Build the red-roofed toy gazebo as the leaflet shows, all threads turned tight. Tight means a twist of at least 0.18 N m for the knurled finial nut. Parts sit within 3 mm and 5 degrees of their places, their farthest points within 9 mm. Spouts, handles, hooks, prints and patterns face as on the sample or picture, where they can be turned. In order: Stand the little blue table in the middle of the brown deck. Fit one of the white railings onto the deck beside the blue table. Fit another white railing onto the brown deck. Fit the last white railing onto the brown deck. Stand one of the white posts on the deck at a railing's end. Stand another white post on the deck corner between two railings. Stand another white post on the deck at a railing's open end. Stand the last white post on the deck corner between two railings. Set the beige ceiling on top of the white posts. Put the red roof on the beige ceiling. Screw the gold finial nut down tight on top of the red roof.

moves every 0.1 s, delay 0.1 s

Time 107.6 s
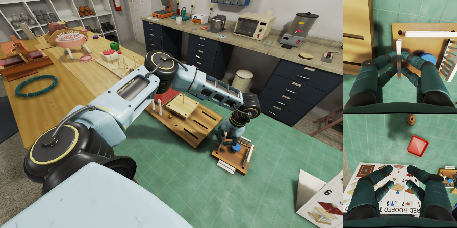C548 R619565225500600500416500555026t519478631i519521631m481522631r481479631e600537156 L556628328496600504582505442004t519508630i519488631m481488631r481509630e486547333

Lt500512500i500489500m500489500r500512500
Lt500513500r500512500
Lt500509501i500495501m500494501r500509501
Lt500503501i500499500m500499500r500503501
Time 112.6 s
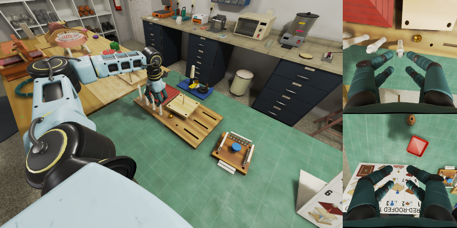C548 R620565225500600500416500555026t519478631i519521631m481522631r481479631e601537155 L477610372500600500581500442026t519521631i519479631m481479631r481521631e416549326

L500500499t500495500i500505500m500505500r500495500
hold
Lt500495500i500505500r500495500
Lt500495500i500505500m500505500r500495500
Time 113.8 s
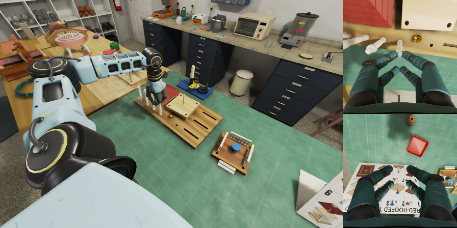C548 R620565225500600500416500555026t519478631i519521631m481522631r481479631e601537156 L477610372500600500582500442009t519512632i519487631m481492631r481507631e416549326

Lt500489495i500517493m500512493r500487492
Lt500486493i500522490m500517489r500482489
hold
Lm500516491
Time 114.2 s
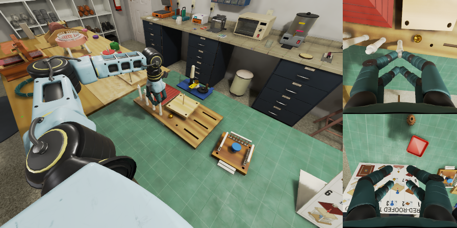C548 R620565225500600500416500555026t519478631i519521631m481522631r481479631e601537156 L477610372500600500582500442005t519510631i519489631m481494630r481505630e416549326

Lt500488495
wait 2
L499490499
L499480499
L501470497
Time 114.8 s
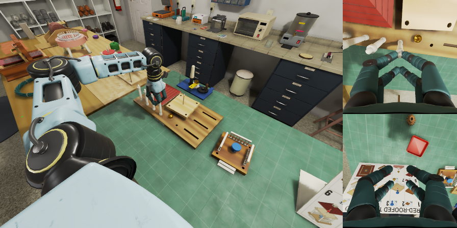C548 R620565225500600500416500555026t519478631i519521631m481522631r481479631e601537155 L477610372500600500582500442004t519510631i519489631m481494630r481505630e416549326

L506465494
L518469483e509489504
L531475472
L541484463500500501500
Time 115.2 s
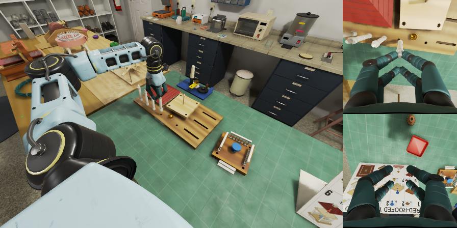C548 R620565225500600500416500555026t519478631i519521631m481522631r481479631e601537155 L480599371501600500581500442004t519510631i519489631m481494630r481505630e416547327

L546490459
L548494457
L548496456e530483513
L548496456
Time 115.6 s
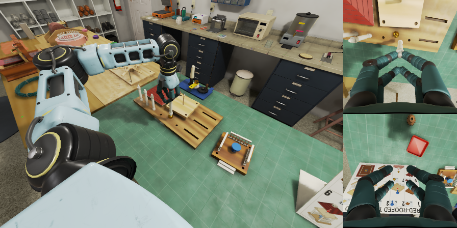C548 R620565225500600500416500555026t519478631i519521631m481522631r481479631e600537156 L494595358499600501581501442004t519510631i519489631m481494630r481505630e423542331

L549496456
L549496456
L549496456
L549496456
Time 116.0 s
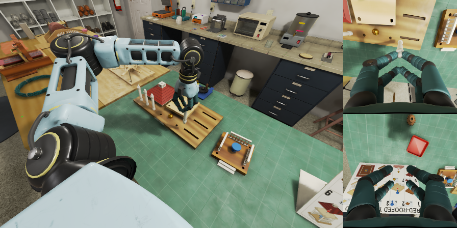C548 R619565225500600500416500555026t519478631i519521631m481522631r481479631e600537156 L511593343499600501581501442004t519510631i519489631m481494630r481505630e436536335

L549496456e551485504
L549496456e554484500
L549496456e556485496
L549496456
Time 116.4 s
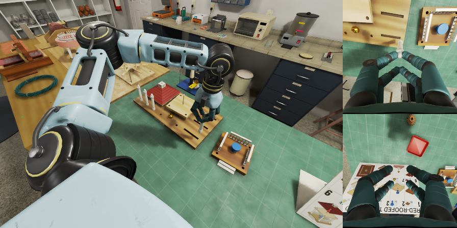C548 R619565225500600500416500555026t519478631i519521631m481522631r481479631e600537155 L528592329499600501581501442004t519510631i519489631m481494630r481505630e453531337

L549496456
L549496456
L549496456
L549497456
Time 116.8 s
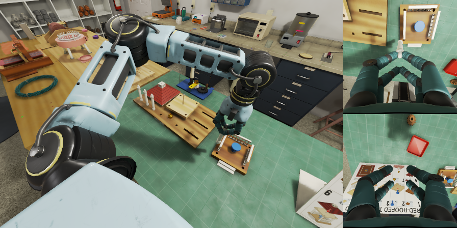C548 R619565225500600500416500555026t519478631i519521631m481522631r481479631e600537156 L545591315499600501581502442004t519510631i519489631m481494630r481505630e472527334

L549499457
L545507460e549504473
L539517465e543508474
L525527476
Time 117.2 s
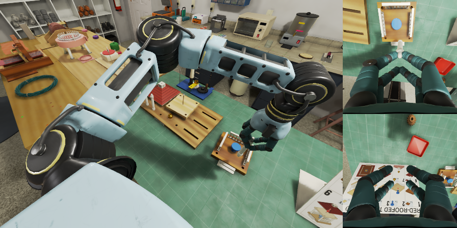C548 R619565225500600500416500555026t519478631i519521631m481522631r481479631e600537156 L562591300498600501581502442004t519510631i519489631m481494630r481505630e491527326

L512534488
L503532496
L500525500
L499514500
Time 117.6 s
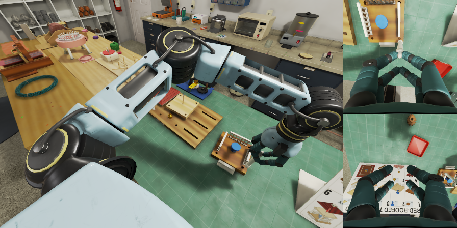C548 R619565225500600500416500555026t519478631i519521631m481522631r481479631e600537156 L569601295499600500581501442004t519510631i519489631m481494630r481505630e498532322

hold
hold
hold
L498500500
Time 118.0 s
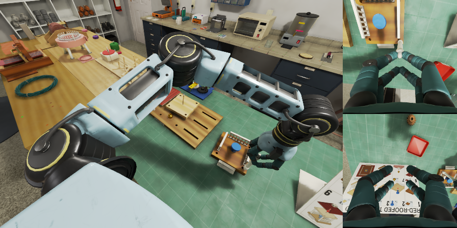C548 R619565225500600500416500555026t519478631i519521631m481522631r481479631e600537156 L569604294499600500581501442004t519510631i519489631m481494630r481505630e499533322

hold
L498501502
L498504505
L498507507501500500500
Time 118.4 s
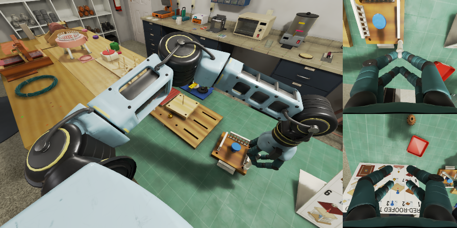C548 R619565225500600500416500555026t519478631i519521631m481522631r481479631e600537156 L569605294500600500581500442004t519510631i519489631m481494630r481505630e499533322

L498508505
L498506502
hold
L498501500
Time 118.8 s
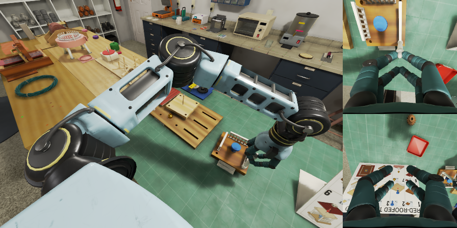C548 R619565225500600500416500555026t519478631i519521631m481522631r481479631e600537156 L569607296499600501581501442004t519510631i519489631m481494630r481505630e499534322

hold
hold
hold
L499503500
L499505500499500501500
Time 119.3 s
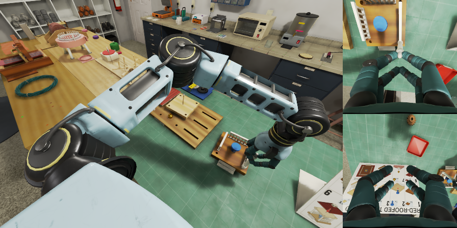C548 R619565225500600500416500555026t519478631i519521631m481522631r481479631e600537156 L569607296500600501581501442004t519510631i519489631m481494630r481505630e499534322

L499507500i500521489
L499508501
L498509501
L498510501
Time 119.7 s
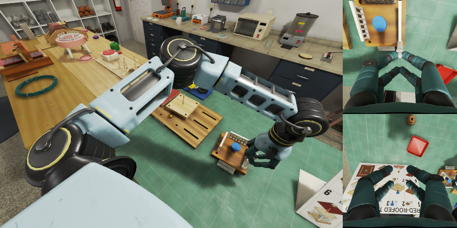C548 R619565225500600500416500555026t519478631i519521631m481522631r481479631e600537156 L569608297499600501581501442004t519510631i519490631m481494630r481505630e500535322

L498512501499500501500
L498512501
L499512501
L498511500499500502500
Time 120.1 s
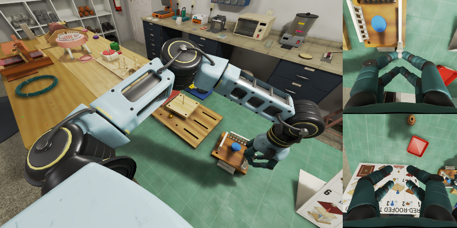C548 R619565225500600500416500555026t519478631i519521631m481522631r481479631e600537156 L569610297499600501581501442004t519510630i519490630m481494630r481505630e500536323

L498513500i500520491
L498515501498500502500
hold
hold
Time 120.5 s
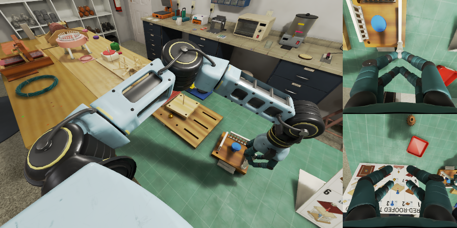C548 R620565225500600500416500555026t519478631i519521631m481522631r481479631e601537157 L570610297499600501582501442002t519509630i519490630m481494630r481505630e501537323

hold
L498510501499500502500
L498506500499500501500
L498503500
L498500500499500500500t500491497i500515494m500512494r500487494
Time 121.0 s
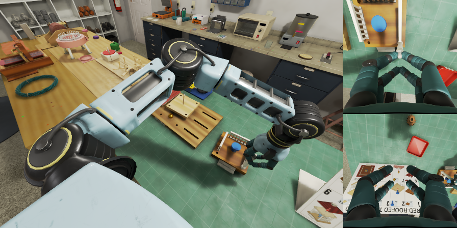C548 R620565225500600500416500555026t519478631i519521631m481522631r481479631e601537157 L570610297500600501582501442002t519509630i519490630m481494630r481505630e501537323

L498499500t500497499i500505498m500504498r500496498
Lt500501500i500500499m500499500r500501500
Lt500502499i500498499m500497500r500503500
Lt500504500i500496500m500495500r500505500
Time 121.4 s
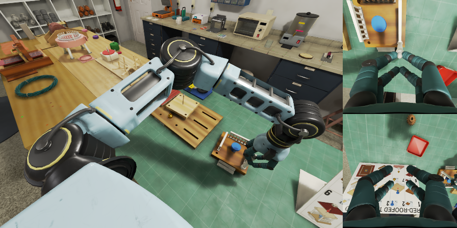C548 R619565225500600500416500555026t519478631i519521631m481522631r481479631e600537156 L569610296500600501582501442007t519511631i519488631m481493630r481506631e499536322

Lt500511500i500490500m500488500r500513500
Lt500512501i500489501m500489501
Lt500506501i500494501m500491501r500510501
Lr500505500
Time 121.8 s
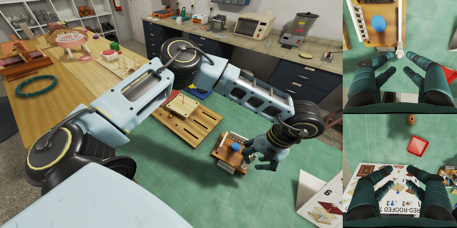C548 R619565225500600500416500555026t519478631i519521631m481522631r481479631e600537156 L569610296499600500582501442026t519522631i519479631m481483631r481517631e499536322

hold
L498498500i500501500
L498490500m500499500r500501500
L497479501
L489470508
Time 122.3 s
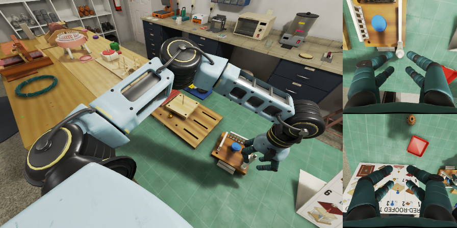C548 R619565225500600500416500555026t519478631i519521631m481522631r481479631e600537156 L569609296499600500582501442026t519521631i519479631m481480631r481520631e499536322

L477468517
L464477529
L453488538e453490525
L447497544
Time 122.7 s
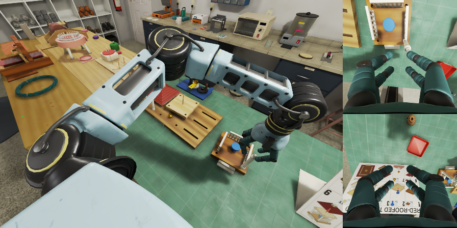C548 R619565225500600500416499555026t519478631i519521631m481522631r481479631e600537156 L563599301500600501582500442026t519521631i519479631m481479631r481521631e491531327

L445500545
L445501545
L445500544
L445500545
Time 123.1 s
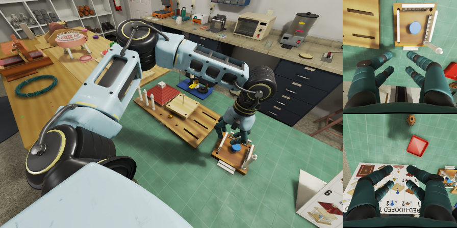C548 R619565225500600500416500555026t519478631i519521631m481522631r481479631e600537155 L546599316500600500582500442026t519521631i519479631m481479631r481521631e472530335

L445501545e441508506
L445501545e443508501
L445501545
L445501545
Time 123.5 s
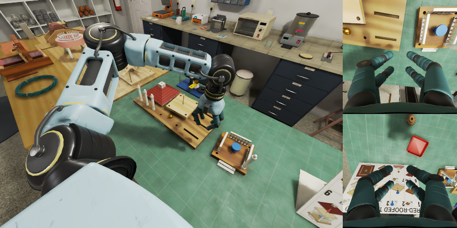C548 R619565225500600500416500555026t519478631i519521631m481522631r481479631e600537155 L527599331500600500582500442026t519521631i519479631m481479631r481521631e451533337

L445501545
L445501545
L445501545
L445501545
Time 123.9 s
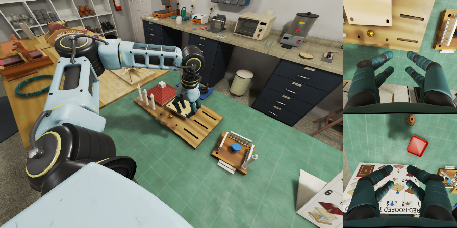C548 R619565225500600500416500555026t519478631i519521631m481522631r481479631e600537155 L509598347500600500581500442026t519521631i519479631m481479631r481521631e433538334

L445501545
L445501545
L445501545
L446501544
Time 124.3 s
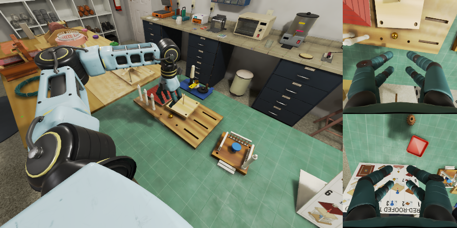C548 R620565225500600500416500555026t519478631i519521631m481522631r481479631e601537156 L491599362500600500582500442026t519521631i519479631m481479631r481521631e421544330

L448501543
L453502538500500500500
L460503532
L472508522
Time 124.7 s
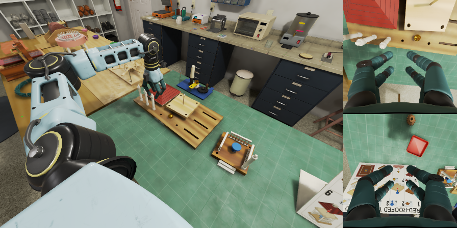C548 R620565225500600500416500555026t519478631i519521631m481522631r481479631e601537155 L474599377501600500582499442026t519521631i519479631m481479631r481521631e416547326

L483512513501500501500
L492510505
hold
L499501499
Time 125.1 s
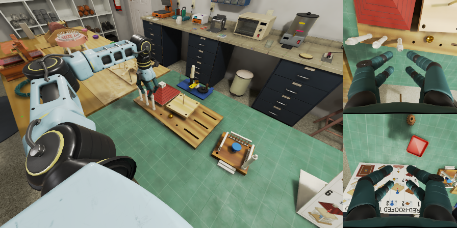C548 R620565225500600500416500555026t519478631i519521631m481522631r481479631e601537155 L466602383500600499582499442026t519521631i519479631m481479631r481521631e415548326

hold
hold
L500506499
L500512499
L500515499
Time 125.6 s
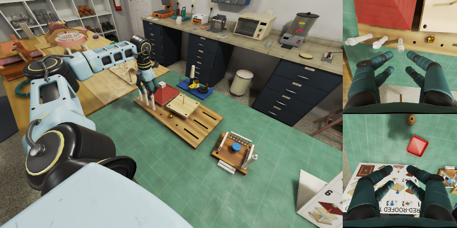C548 R620565225500600500416500555026t519478631i519521631m481522631r481479631e601537156 L466603383500600500582500442026t519521631i519479631m481479631r481521631e415548326

L500515499
L500513498
L500510499
L499506499
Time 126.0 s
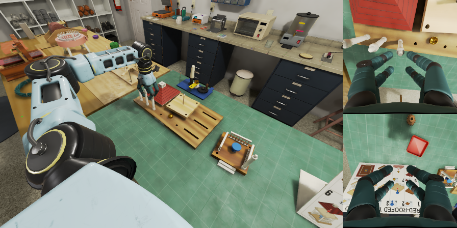C548 R620565225500600500416500555026t519478631i519521631m481522631r481479631e601537155 L466608383500600500582500442026t519521631i519479631m481479631r481521631e415549326

L499503499
hold
Lt500494500i500506500m500505500r500496500
hold
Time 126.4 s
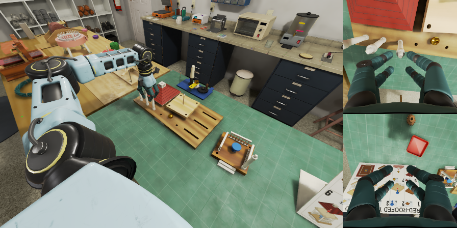C548 R620565225500600500416500555026t519478631i519521631m481522631r481479631e601537155 L466610383500600500582500442026t519521631i519479631m481479631r481521631e415549326

Lt500494500i500506500m500505500r500495500
Lt500494500i500506500m500505500r500495500
Lt500494500i500506500m500505500r500496500
Lt500494500i500506500m500505500r500496500
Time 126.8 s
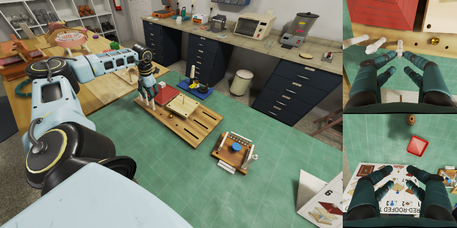C548 R620565225500600500416500555026t519478631i519521631m481522631r481479631e601537156 L466610383500600500582500442013t519514631i519485631m481484631r481516631e415549326

Lt500500499i500501499m500505500r500496500
Li500500499m500505500r500496500
Lm500505500r500496500
Lm500505500r500495500
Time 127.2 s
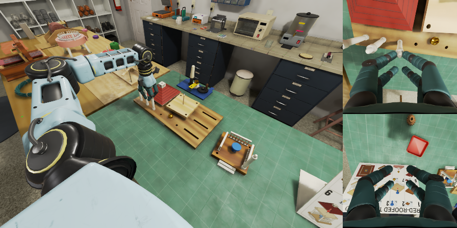C548 R620565225500600500416500555026t519478631i519521631m481522631r481479631e601537156 L466610383500600500582500442009t519512631i519487631m481490631r481512631e415549326

Lm500504500
Lm500503500r500495500
Lt500498499i500504498m500504498r500497498
Lt500495498i500508497m500508496r500492496
Li500508497r500493496
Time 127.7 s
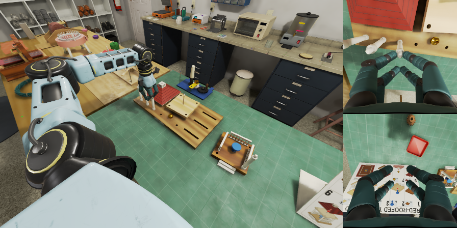C548 R620565225500600500416500555026t519478631i519521631m481522631r481479631e601537156 L466610383500600500582500442007t519512630i519488630m481495631r481507631e415549326

Lt500495498i500508497m500509495r500492496
Lt500494498i500509497m500510495r500491496
Li500510496m500511495r500489495
Lt500493497i500511495m500512494r500488494
Lt500492497i500513495m500513493r500487494
Lt500491497i500514494m500514493r500486493
L500494499t500491496i500515493m500516491r500485492
L500485499t500490496i500516493m500517491r500484492
L501474498t500489495i500517492m500518490r500482491
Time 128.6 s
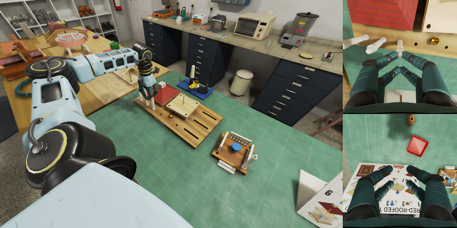C548 R620565225500600500416500555026t519478631i519521631m481522631r481479631e601537155 L466609383500600500582500442005t519511630i519490630m481496630r481507630e415549326

L502465497
L511462493
L525463486
L540471478
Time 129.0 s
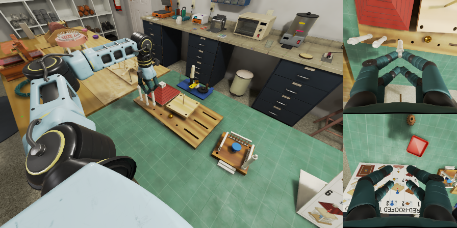C548 R620565225500600500416500555026t519478631i519521631m481522631r481479631e601537156 L468598382500600500582500442004t519510630i519490630m481496630r481506630e415548326

L551481472
L556492469
L558497468e528486514
L558499467
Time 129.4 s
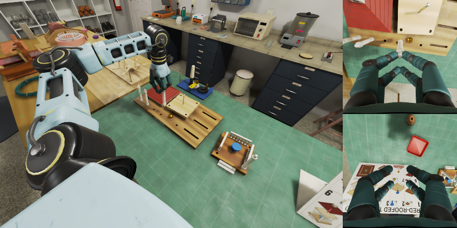C548 R620565225500600500416500555026t519478631i519521631m481522631r481479631e601537156 L486592373500600500582501442004t519510630i519490630m481496630r481506630e421544330

L559499467
L558499467
L559499468
L559499468
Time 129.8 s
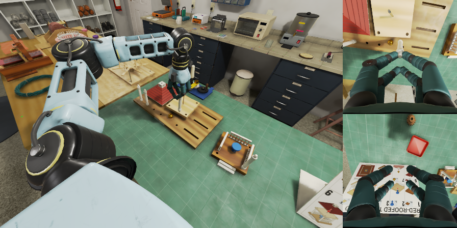C548 R619565225500600500416500555026t519478631i519521631m481522631r481479631e600537156 L506592362499600500582501442004t519510630i519490630m481496630r481506630e433540334

L559499468
L559499468e552489505
L559499468e553488501
L559499468
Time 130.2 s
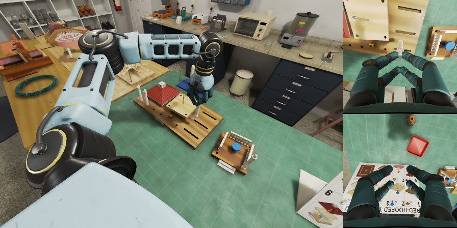C548 R619565225500600500416500555026t519478631i519521631m481522631r481479631e600537155 L526591352499600500582501442004t519510630i519490630m481496630r481506630e449536338

L558499468
L558499468
L559499468
L559499468
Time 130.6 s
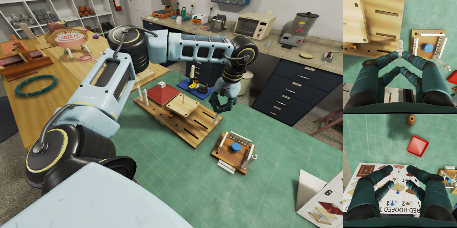C548 R619565225500600500416500555026t519478631i519521631m481522631r481479631e600537155 L547591341499600500582501442004t519510630i519490630m481496630r481506630e468533336

L559499468
L558499469
L558499469
L557502470
